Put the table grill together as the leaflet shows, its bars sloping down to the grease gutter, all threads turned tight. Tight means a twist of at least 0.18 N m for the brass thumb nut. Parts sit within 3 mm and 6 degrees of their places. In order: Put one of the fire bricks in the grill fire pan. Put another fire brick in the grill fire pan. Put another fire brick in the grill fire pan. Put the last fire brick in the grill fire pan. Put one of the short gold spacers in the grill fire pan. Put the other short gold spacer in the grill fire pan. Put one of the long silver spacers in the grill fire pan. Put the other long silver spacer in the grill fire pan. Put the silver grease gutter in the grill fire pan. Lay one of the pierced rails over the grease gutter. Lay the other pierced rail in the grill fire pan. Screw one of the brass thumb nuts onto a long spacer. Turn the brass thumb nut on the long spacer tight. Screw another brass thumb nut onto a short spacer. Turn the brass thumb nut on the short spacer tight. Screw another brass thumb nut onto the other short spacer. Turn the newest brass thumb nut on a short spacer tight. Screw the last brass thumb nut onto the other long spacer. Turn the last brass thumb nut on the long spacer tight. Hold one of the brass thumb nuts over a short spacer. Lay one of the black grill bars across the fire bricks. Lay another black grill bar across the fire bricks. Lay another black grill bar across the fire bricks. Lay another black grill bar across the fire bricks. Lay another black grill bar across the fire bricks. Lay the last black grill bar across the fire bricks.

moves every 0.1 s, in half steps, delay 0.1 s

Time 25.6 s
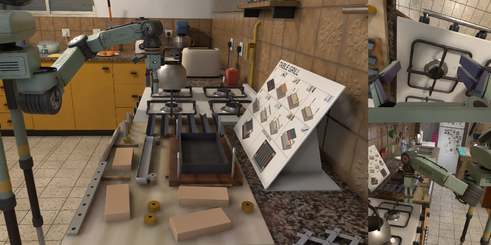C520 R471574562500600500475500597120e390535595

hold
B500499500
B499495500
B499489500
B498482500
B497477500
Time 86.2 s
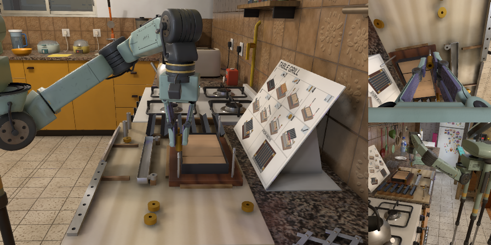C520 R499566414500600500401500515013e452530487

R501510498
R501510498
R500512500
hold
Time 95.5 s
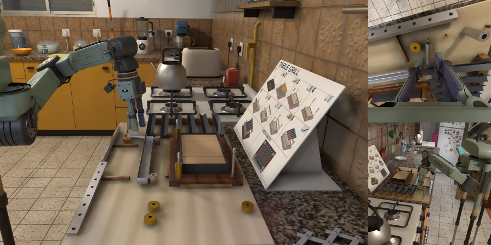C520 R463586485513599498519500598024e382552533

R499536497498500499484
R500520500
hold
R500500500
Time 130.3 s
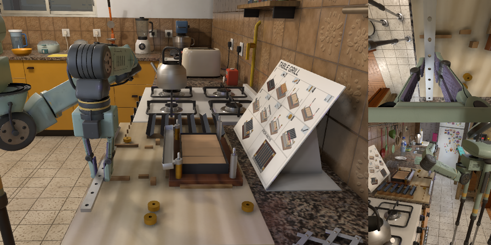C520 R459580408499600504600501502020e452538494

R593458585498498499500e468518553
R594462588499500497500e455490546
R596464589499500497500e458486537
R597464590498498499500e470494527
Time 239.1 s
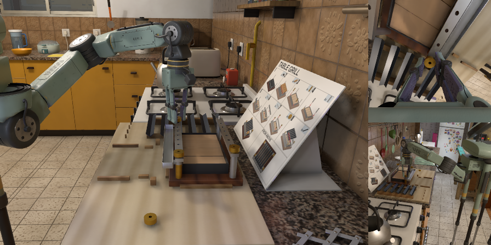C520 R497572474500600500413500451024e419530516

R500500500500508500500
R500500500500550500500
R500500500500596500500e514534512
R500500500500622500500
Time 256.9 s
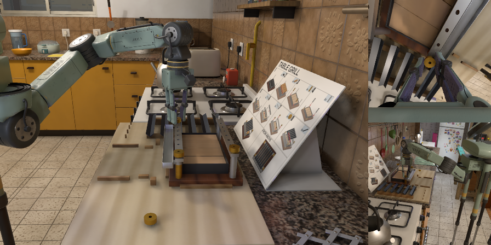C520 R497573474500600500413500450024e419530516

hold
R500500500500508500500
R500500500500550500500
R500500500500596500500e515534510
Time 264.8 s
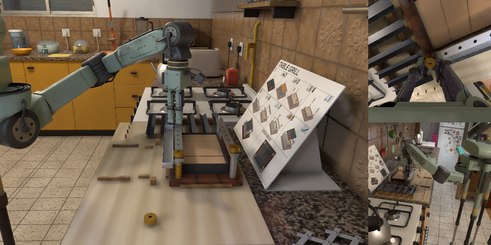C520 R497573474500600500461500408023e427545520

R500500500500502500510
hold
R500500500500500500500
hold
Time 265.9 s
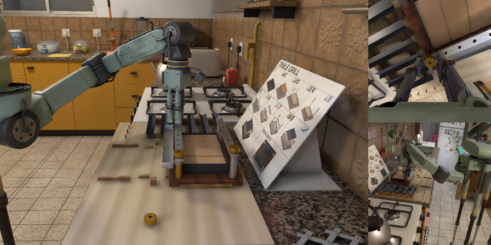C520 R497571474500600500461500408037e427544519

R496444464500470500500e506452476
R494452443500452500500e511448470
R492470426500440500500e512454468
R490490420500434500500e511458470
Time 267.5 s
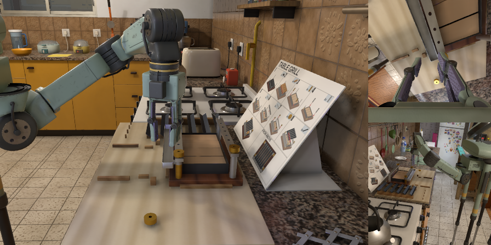C520 R490566413500600501598501479038e450529490

R490510416498430499500e536500444
R490510416498430499500e538508441
R489512417500430500500e532504440
R491518418500432500500e535514437
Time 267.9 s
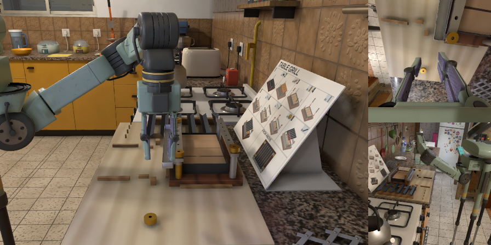C520 R488568396500600500596500527038e457530477

R491526418500432500500e533514438
R492542426500438500500e533530445
R491558436500446500500e530534455
R495564454498462499500e521528473
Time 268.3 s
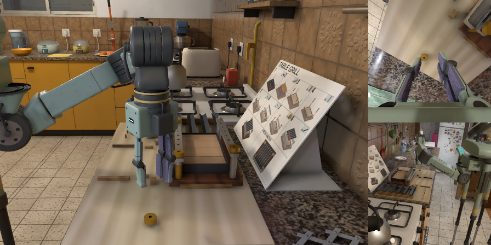C520 R486577380499600501575500566038e464535465

R497554476498478499500
R498538490
hold
hold
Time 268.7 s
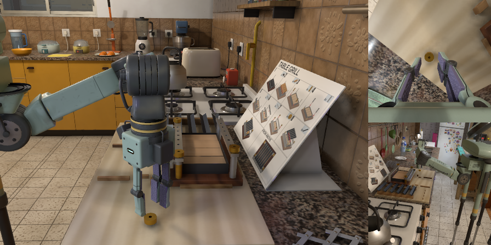C520 R485585377500600500569500573038e465538464

hold
hold
R500516500
R498532499
R497540501
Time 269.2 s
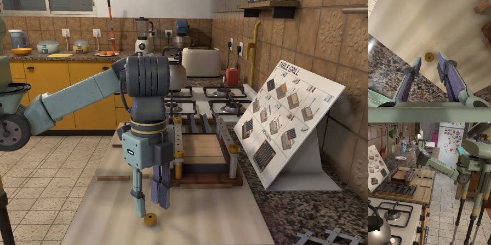C520 R485587377500600500569500573038e466539464

R499534502500500500477
R500520500
hold
hold
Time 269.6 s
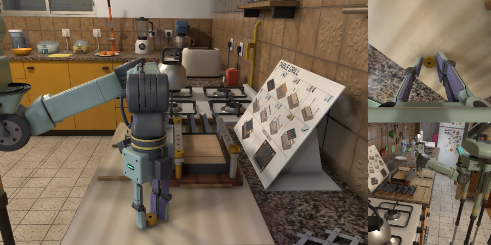C520 R485592377500600500569500573027e467542465

hold
hold
hold
R500500500500500500490
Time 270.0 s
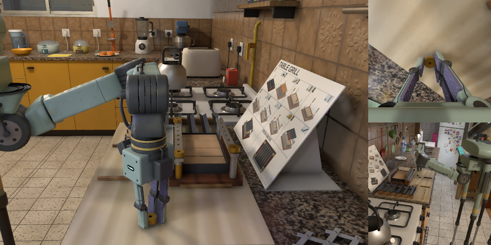C520 R485592377500600500569500573023e467542465

hold
hold
hold
R500498500
R500494500
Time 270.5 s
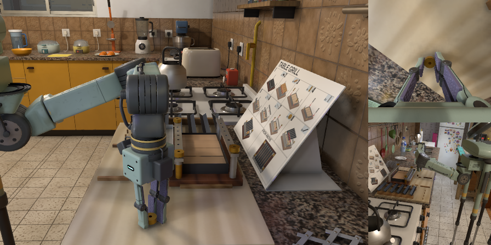C520 R485592377500600500569500573023e467542465

R500480500
R501462503501498498500e490474497
R505436512501490498500e484462501
R511418522500480500500e480458508
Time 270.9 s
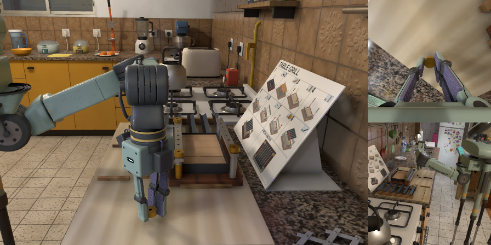C520 R485585378501600500567499574023e465537465

R519418542499464502500e475460521
R527432557500448500500e473466533
R532450571500438500500e482492543
R535464575502434501500e484500543
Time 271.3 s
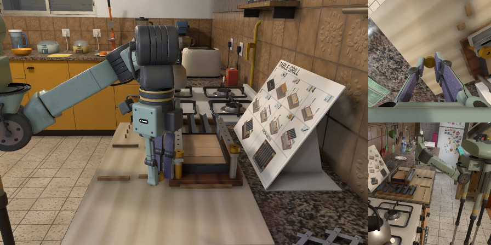C520 R490570388500600500539500592023e460531471

R537478580502430501500
R536484578502432501500
R536486578500432500500
R537486580500430500500
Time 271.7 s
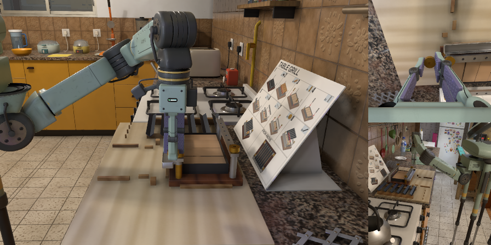C520 R498566405500600500491500600023e456530481

R535486579501432498500e480500537
R535486579503432499500e482504534
R537488580502430501500e480498530
R536488578502432501500e473486526
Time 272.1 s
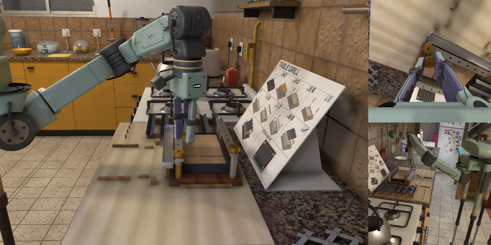C520 R505564421500600500445500584023e451530488

R536486578500430500500
R534486577501432498500
R537486580501430498500
R536486578503432499500
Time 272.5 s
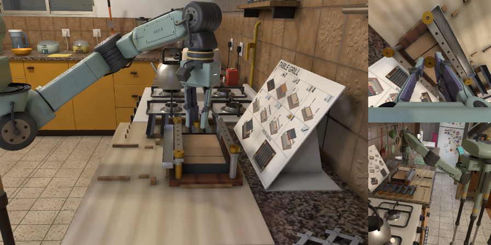C520 R513561437500600500412500547023e446527492

R534486577500432500500e494504511
R536488578500432500500e497508510
R537490580500432500500
R536490578502432501500
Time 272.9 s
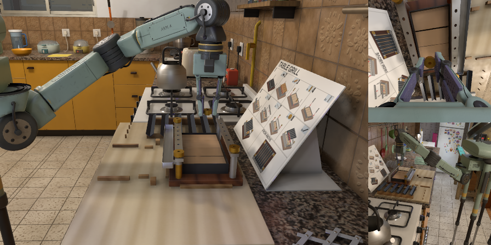C520 R520558453500600499400500500023e446528494

R536492578503432499500
R536498578503432499500
R532514573503436499500e501500498
R529528565501442498500
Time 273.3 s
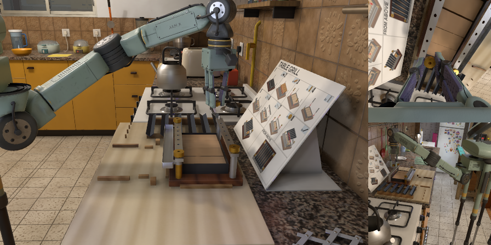C520 R527558469499600500411499454023e446528493

R521538545501460498500
R512538524500478500500
R503526506
hold
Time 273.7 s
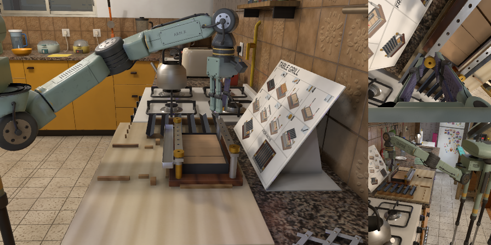C520 R530565475500600500422500438023e447531495

R500500500
hold
hold
R500504500
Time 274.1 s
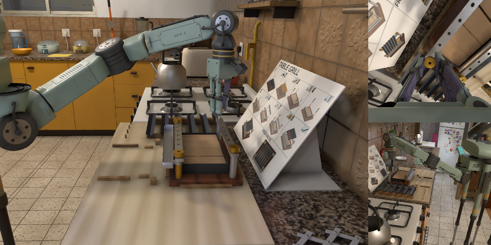C520 R530565475500600500422500438023e447531495

R500510500
R500514500
R500512500
R500510500
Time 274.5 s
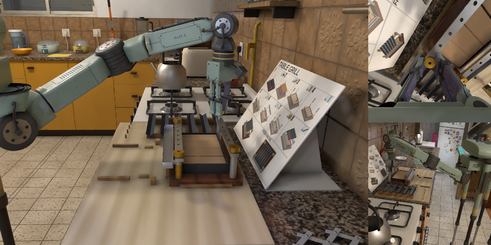C520 R530567475500600500422500438023e446532496

R500510500
R500512500
R500512500
R500510500
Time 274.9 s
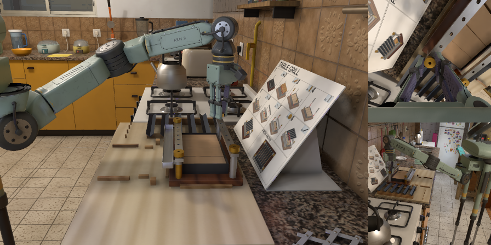C520 R530570475500600500422500438023e446533497

R500500500
hold
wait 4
R500500500500548500500
R500500500500598500500e505512503
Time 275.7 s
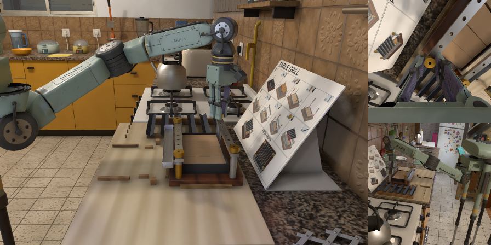C520 R530570475500600500416500446023e446534498

R501500498500626500500
R501500498498626499500e505514503
R501500498498626499500
R500500500500626500500e505512503
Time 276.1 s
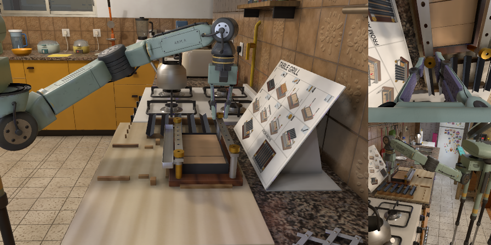C520 R530570475500600500405500531023e448537498

R500500500500624500500
R498500499500628500500e504512502
R498500499498624499500
R498500499498626499500e505512503
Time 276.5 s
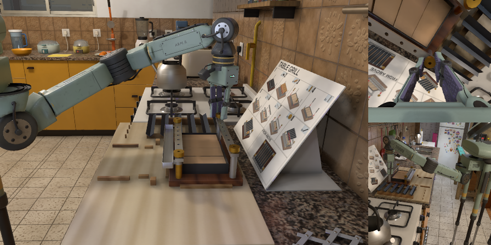C520 R530570475500600500463500593023e449540499

R500500500500626500500
R500500500500626500500e504506500
R500500500500624500500
R500500500500626500500e502506501
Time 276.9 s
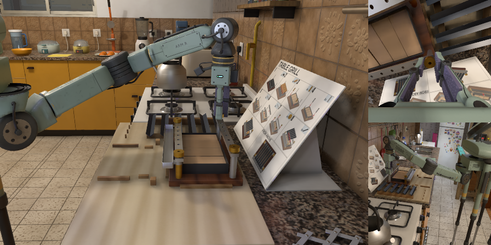C520 R530570475500600501549499587023e450542499

R499500502499624502500
R499500502499626502500e502508501
R499500502499626502500e496492500
R499500502497626501500e494486499
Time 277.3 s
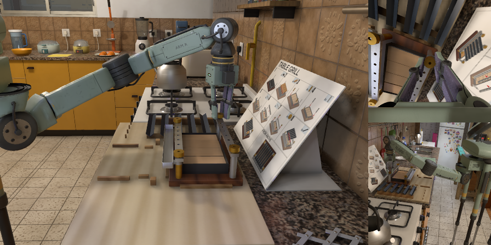C520 R530570475500600501598500518023e450542499

R499500502499626502500
R499500502500624500500e504506500
R502500501500626500500
R502500501500624500500e503506499
